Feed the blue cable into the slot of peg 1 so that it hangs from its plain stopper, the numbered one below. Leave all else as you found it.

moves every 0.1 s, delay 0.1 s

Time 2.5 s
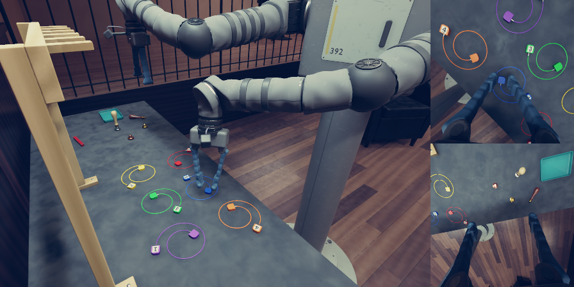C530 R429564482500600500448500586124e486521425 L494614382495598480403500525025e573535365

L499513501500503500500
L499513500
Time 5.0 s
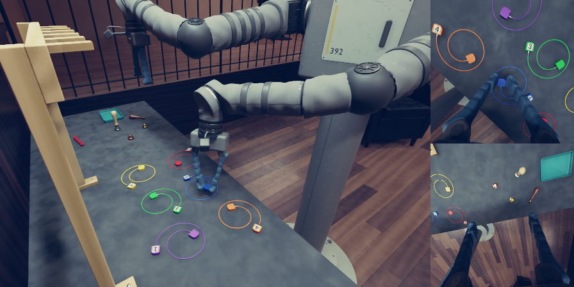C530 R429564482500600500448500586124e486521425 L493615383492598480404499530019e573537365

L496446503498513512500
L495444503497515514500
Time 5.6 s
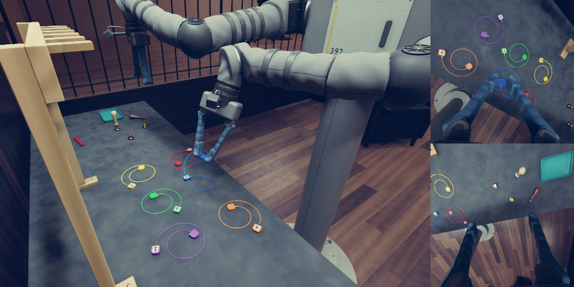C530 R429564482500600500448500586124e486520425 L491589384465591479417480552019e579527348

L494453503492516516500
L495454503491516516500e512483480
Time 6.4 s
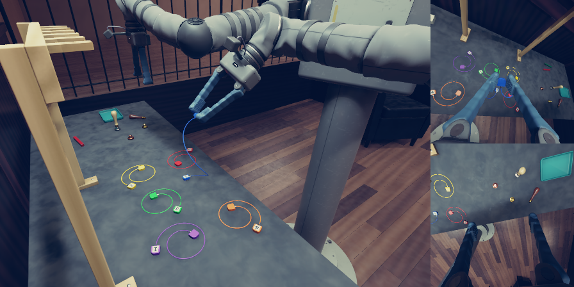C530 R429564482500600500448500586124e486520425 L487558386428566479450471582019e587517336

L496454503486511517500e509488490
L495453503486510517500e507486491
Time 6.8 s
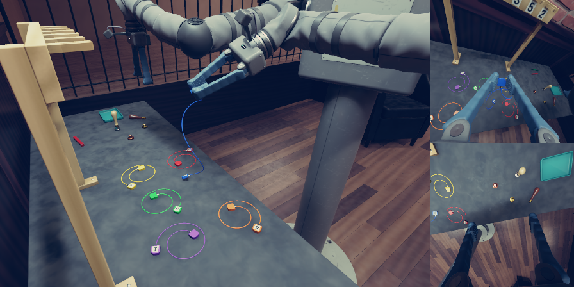C530 R429564482500600500448500586124e486520425 L486543387414548480466477591019e590513332

L497457501487507515500e506487494
L497460502488506513500e504487496
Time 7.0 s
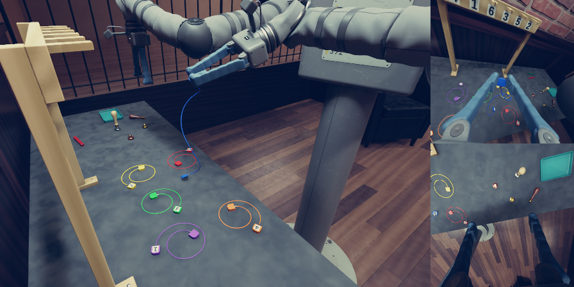C530 R429564482500600500448500586124e486520425 L485535387410538481472482594019e591511331

L497464501489505512500e503488497
L497465501490504511500e503488498
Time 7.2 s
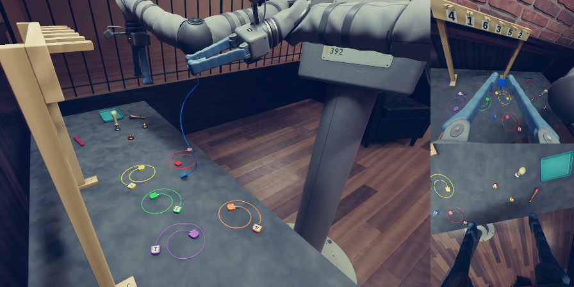C530 R429564482500600500448500586124e486520425 L485529387407531482477487596019e592508330

L497466500491503510500e502488498
L497466500492502509500e502487499
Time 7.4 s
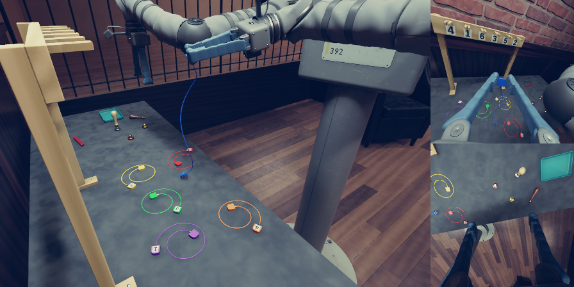C530 R429564482500600500448500586124e486520425 L484523387404524482480491597019e593506330

L496465499492502508500e502486499
L496463498493502507500e503482499
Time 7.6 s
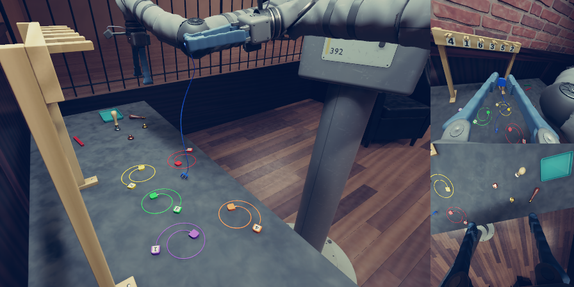C530 R429564482500600500448500586124e486520425 L484517387403518482481495598019e593504329

L495461497494502506500e503480499
L494466495496501504500e503480499
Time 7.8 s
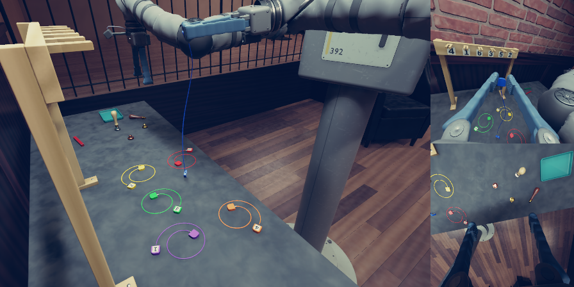C530 R429564482500600500448500586124e486520425 L483511387402513483482498598019e593501329

L494475494
L495486495
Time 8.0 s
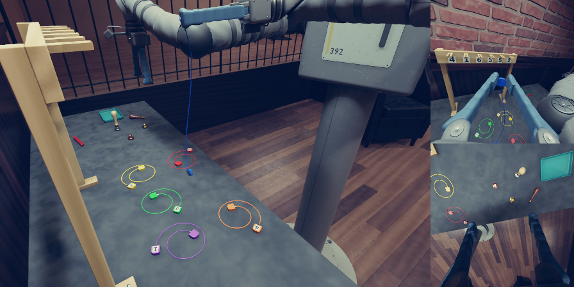C530 R429564482500600500448500586124e486521425 L482505386402511483483500599019e594498329

hold
hold
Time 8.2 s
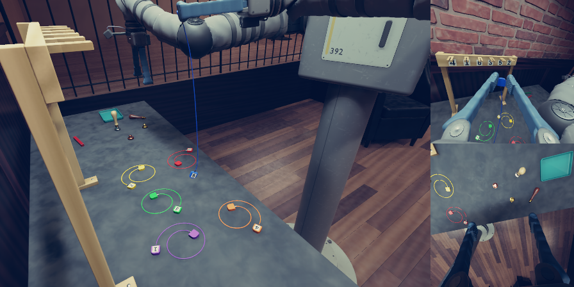C530 R429564482500600500448500586124e486521425 L481503385402511483483500599019e594496329

hold
hold
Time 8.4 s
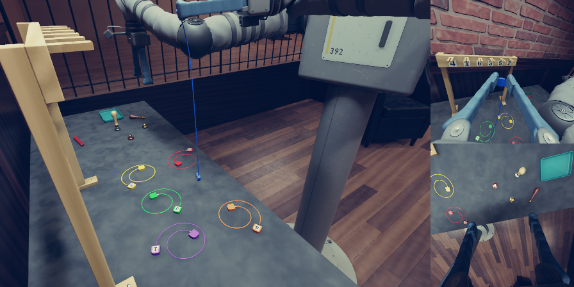C530 R429564482500600500448500586124e486521425 L481503385402511483483500599019e594496329

L500500500
hold
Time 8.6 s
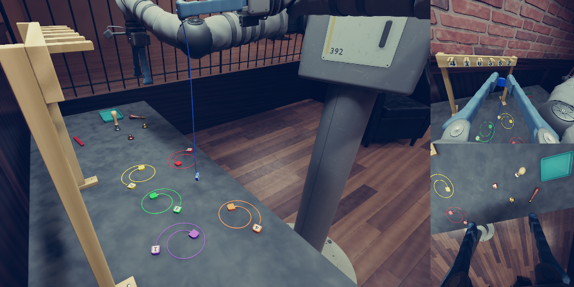C530 R429564482500600500448500586124e486521425 L481503385402511483483500599019e594496329

hold
hold
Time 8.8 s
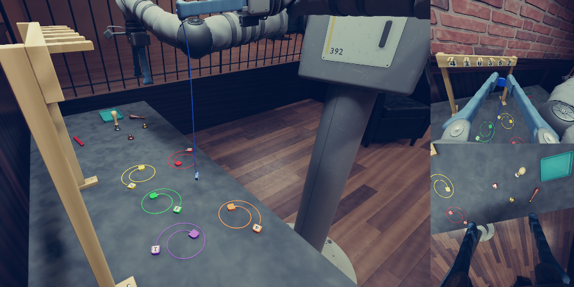C530 R429564482500600500448500586124e486521425 L481503385402511483483500599019e594496329

hold
hold
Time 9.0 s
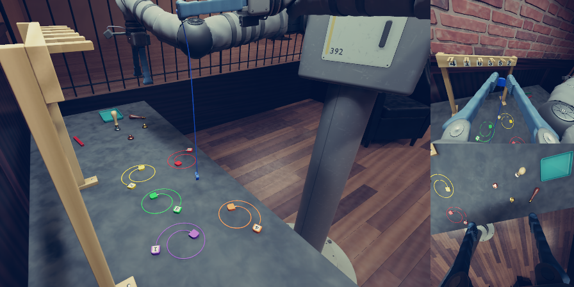C530 R429564482500600500448500586124e486521425 L481503385402511483483500599019e594496329

hold
hold
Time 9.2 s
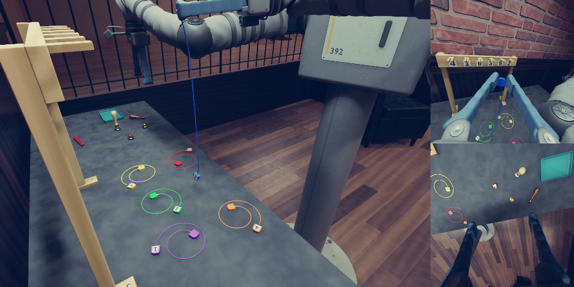C530 R429564482500600500448500586124e486521425 L481503385402511483483500599019e594496329

hold
hold
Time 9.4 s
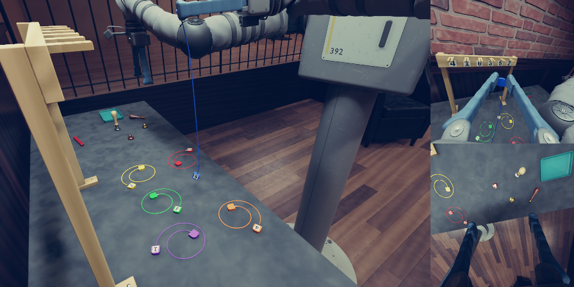C530 R429564482500600500448500586124e486521425 L481503385402511483483500599019e594496329

hold
hold
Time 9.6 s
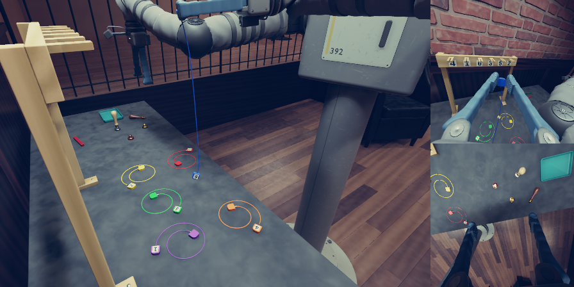C530 R429564482500600500448500586124e486521425 L481503385402511483483500599019e594496329

hold
hold
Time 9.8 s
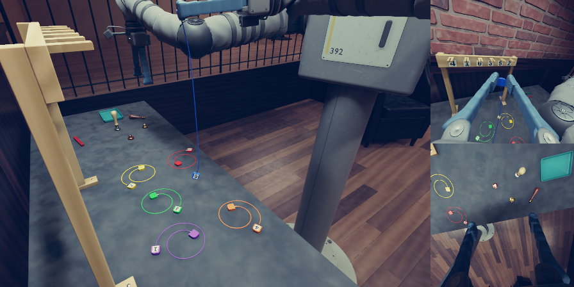C530 R429564482500600500448500586124e486521425 L481503385402511483483500599019e594496329

hold
hold
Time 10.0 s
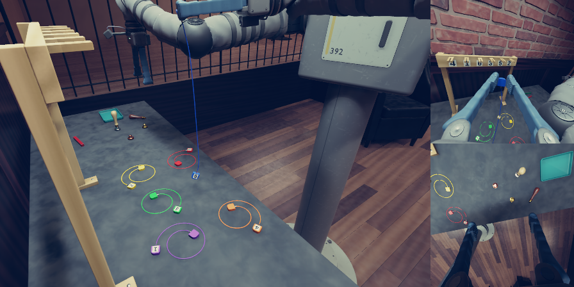C530 R429564482500600500448500586124e486521425 L481503385402511483483500599019e594496329

hold
hold
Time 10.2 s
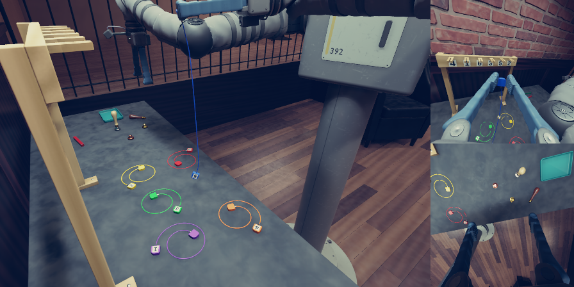C530 R429564482500600500448500586124e486521425 L481503385402511483483500599019e594496329

hold
hold
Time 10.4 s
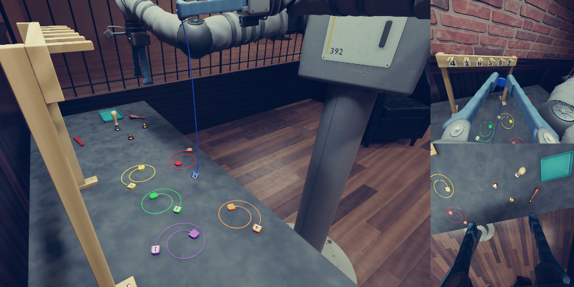C530 R429564482500600500448500586124e486521425 L481503385402511483483500599019e594496329

hold
hold
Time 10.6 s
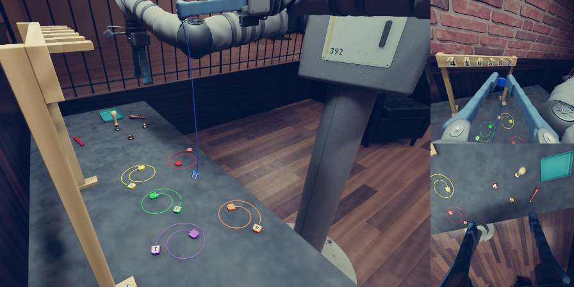C530 R429564482500600500448500586124e486521425 L481503385402511483483500599019e594496329

hold
hold
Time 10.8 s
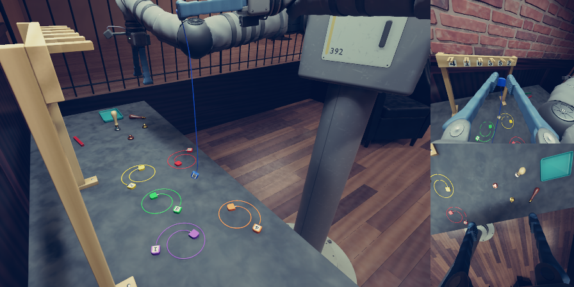C530 R429564482500600500448500586124e486521425 L481503385402511483483500599019e594496329

L497500495500498501500
L494500488499496501500
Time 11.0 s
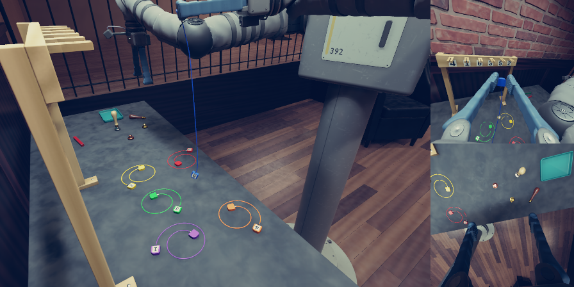C530 R429564482500600500448500586124e486521425 L481503385402511483483500599019e594496329

L489501479499493503500
L484501471498491504500e495506504
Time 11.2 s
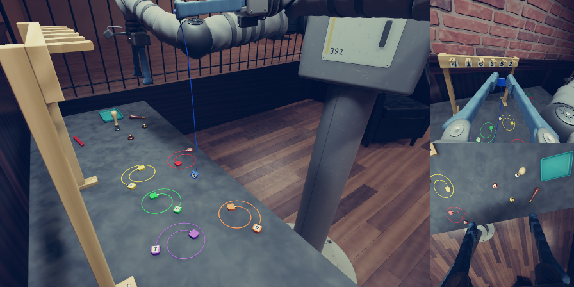C530 R429564482500600500448500586124e486521425 L480503383402510480480501598019e594496329

L480501466498489505500e492508506
L477501463497488506500e491509508
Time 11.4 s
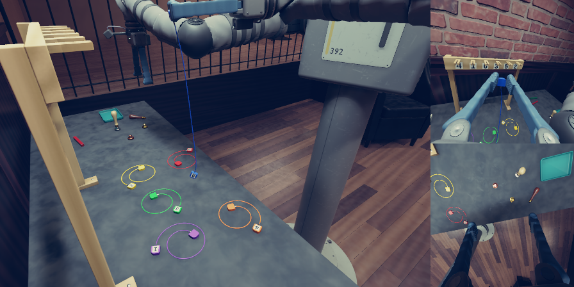C530 R429564482500600500448500586124e486521425 L477503378403507475475501597019e593498330

L476501461497487507500e489512509
L476501460496487508500e489513509
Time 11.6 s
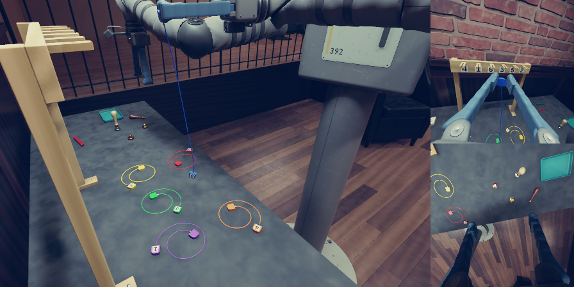C530 R429564482500600500448500586124e486521425 L473503372405504468468502595019e592499331

L476501461496488508500e489514510
L476501461496488509500e488514511
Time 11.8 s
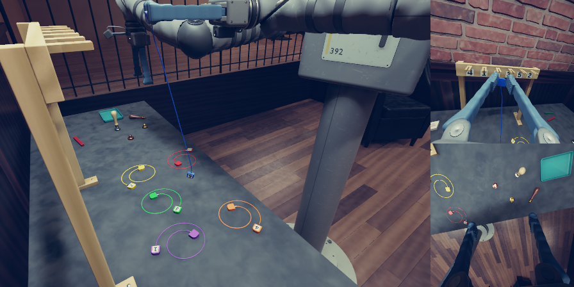C530 R429564482500600500448500586124e486521425 L469503365408498461461502592019e590501332

L476501461496489509500e488514512
L477500462496489510500e487513513
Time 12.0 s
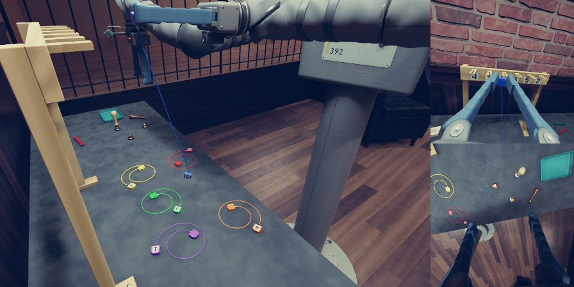C530 R429564482500600500448500586124e486521425 L465504358411493455455502589019e588503334

L479501465496491510500e488512514
L481501469497492509500
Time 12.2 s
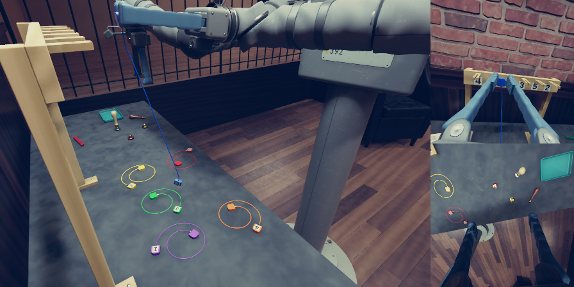C530 R429564482500600500448500586124e486521425 L461503352414487450449502586019e586505336

L485500478497495506500
L490500486498497504500
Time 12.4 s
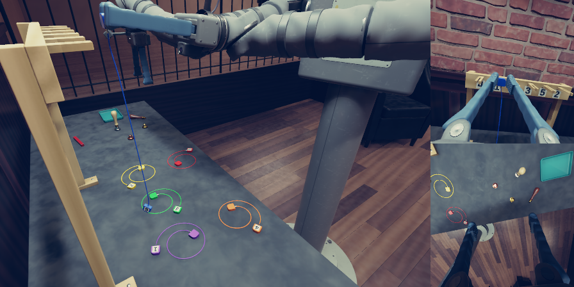C530 R429564482500600500448500586124e486521425 L458504347417482447446500584019e584507339

L494500493
hold
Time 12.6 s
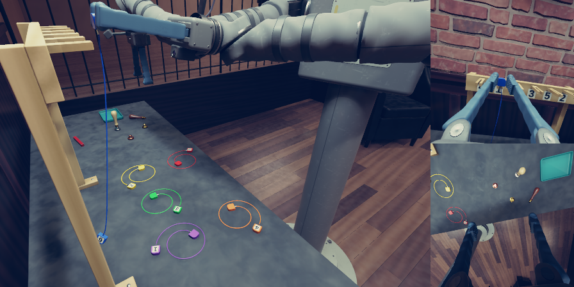C530 R429564482500600500448500586124e486521425 L457504345419479446444500583019e583508340

hold
hold
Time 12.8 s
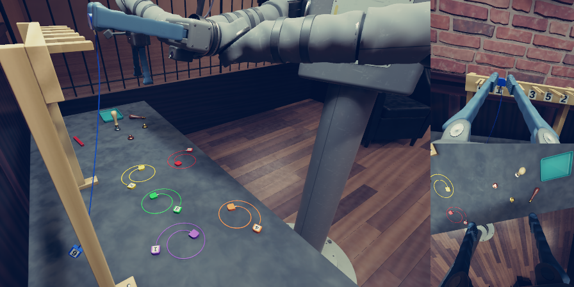C530 R429564482500600500448500586124e486521425 L456504344419479446444500583019e582508341

hold
hold
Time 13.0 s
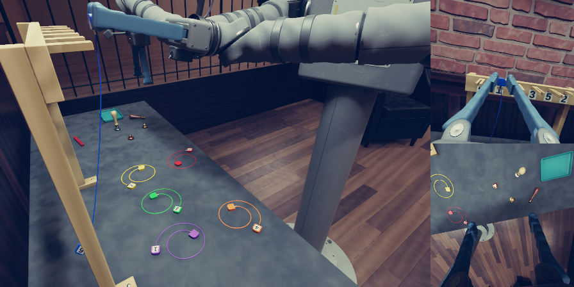C530 R429564482500600500448500586124e486521425 L456504344419479446444500583019e582508341

hold
hold
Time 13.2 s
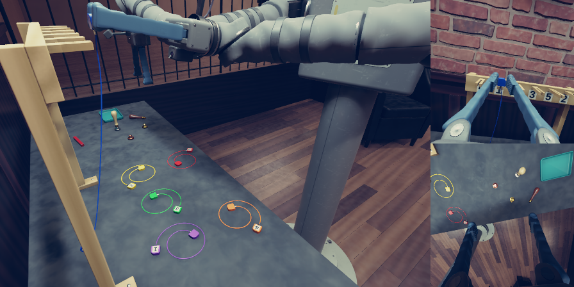C530 R429564482500600500448500586124e486521425 L456504344419479446444500583019e582508341

hold
hold
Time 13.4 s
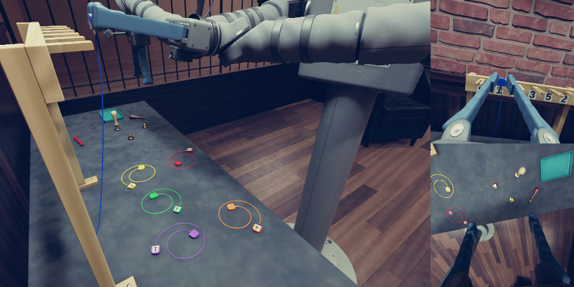C530 R429564482500600500448500586124e486520425 L456504344419479446444500583019e582508341

hold
hold
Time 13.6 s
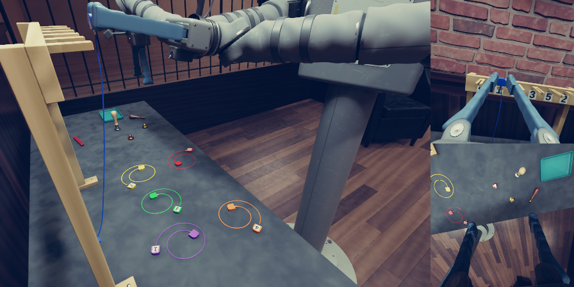C530 R429564482500600500448500586124e486520425 L456504344419479446444500583019e582508341

hold
hold
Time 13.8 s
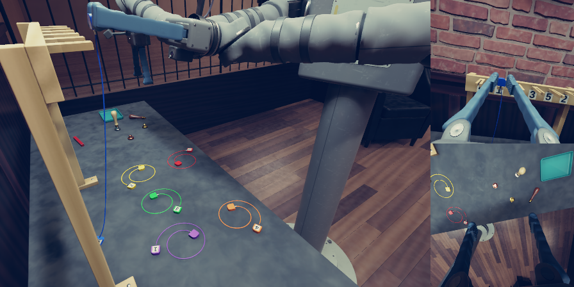C530 R429564482500600500448500586124e486520425 L456504344419479446444500583019e582508341

hold
hold
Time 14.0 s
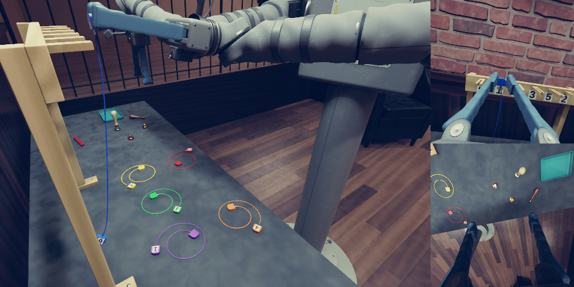C530 R429564482500600500448500586124e486520425 L456504344419479446444500583019e582508341

hold
hold
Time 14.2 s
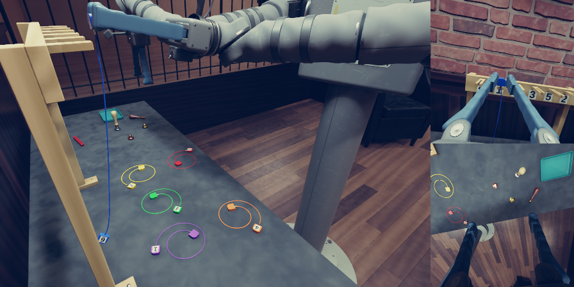C530 R429564482500600500448500586124e486521425 L456504344419479446444500583019e582508341

hold
hold
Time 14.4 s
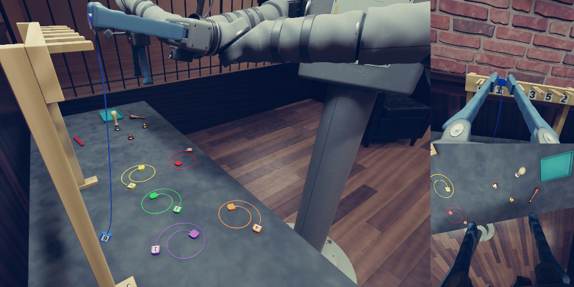C530 R429564482500600500448500586124e486521425 L456504344419479446444500583019e582508341

hold
hold
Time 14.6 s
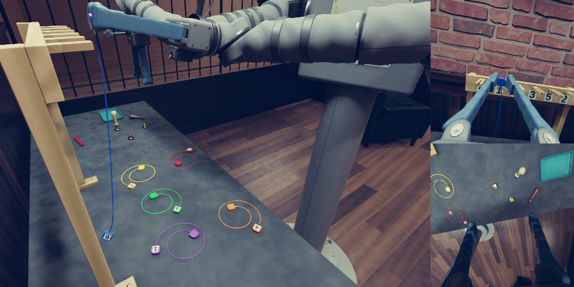C530 R429564482500600500448500586124e486521425 L456504344419479446444500583019e582508341

hold
hold
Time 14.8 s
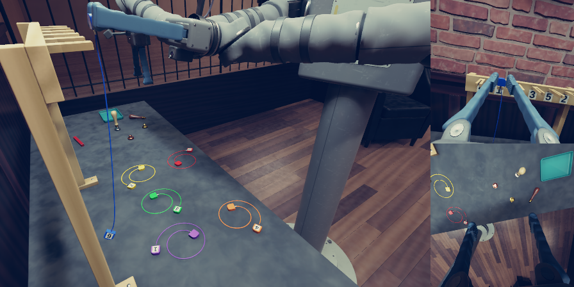C530 R429564482500600500448500586124e486521425 L456504344419479446444500583019e582508341

hold
hold
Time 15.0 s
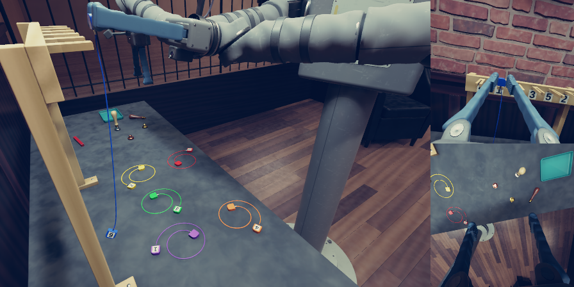C530 R429564482500600500448500586124e486521425 L456504344419479446444500583019e582508341

hold
hold
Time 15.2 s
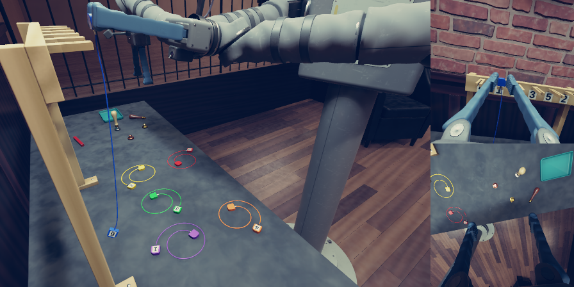C530 R429564482500600500448500586124e486521425 L456504344419479446444500583019e582508341

hold
hold
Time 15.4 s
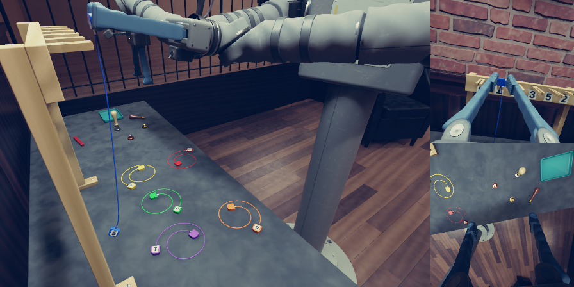C530 R429564482500600500448500586124e486521425 L456504344419479446444500583019e582508341

hold
hold
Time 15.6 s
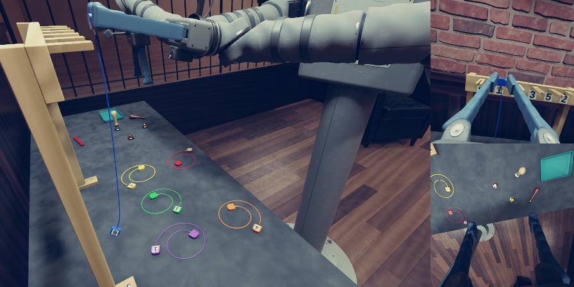C530 R429564482500600500448500586124e486521425 L456504344419479446444500583019e582508341

hold
hold
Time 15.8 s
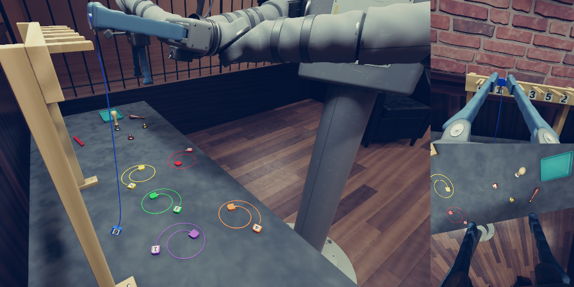C530 R429564482500600500448500586124e486521425 L456504344419479446444500583019e582508341

hold
hold
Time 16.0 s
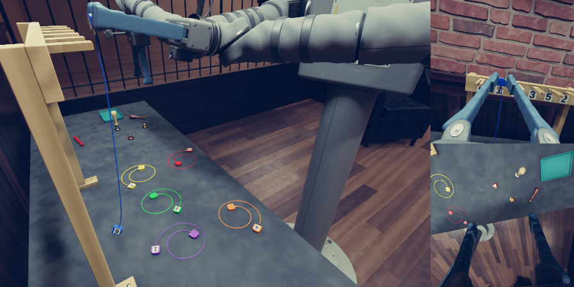C530 R429564482500600500448500586124e486521425 L456504344419479446444500583019e582508341

hold
hold
